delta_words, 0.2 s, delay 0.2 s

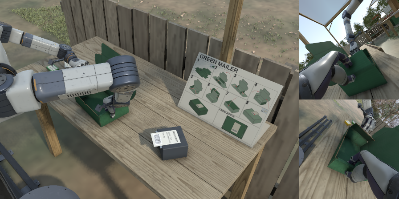R -193 912 982, -2 100 8, -55 -8 83, 5, tips 14 36 124, 23 55 125, 6 57 124, -10 43 54, -22 42 51. L -342 853 1183, 45 77 -45, -55 64 54, 31, tips 15 -24 125, 24 -70 126, 6 -70 125, -10 -40 66, -22 -39 60. Base. Camera 956, 0 64 77, 100 1 0

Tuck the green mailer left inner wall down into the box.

R right 1 down 18 near 4 tipnear 1 tipleft 1 close 4t503512496i499495498m500496499r500500501l501500500 L right 9 down 26 near 8 tipaway 12 cw 2 tipleft 12 open 1t500499500i500500500m500501500r500500500l500500500
